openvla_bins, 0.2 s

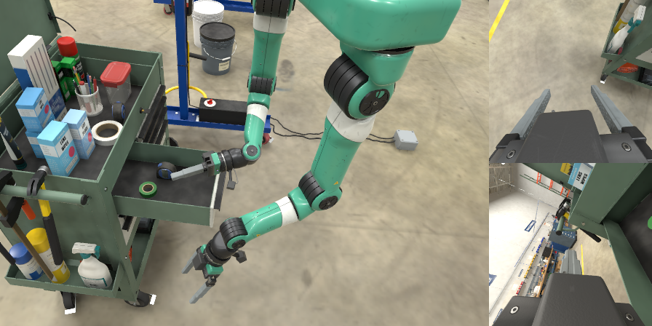R -208 40 1088, -93 29 -23, -10 41 91, 0. L -154 341 1017, -53 69 49, -34 -70 62, 80. Base. Camera 1853, 9 -68 -72

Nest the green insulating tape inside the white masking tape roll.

115 131 141 153 123 115 0 128 128 128 128 128 128 255 128 128 128
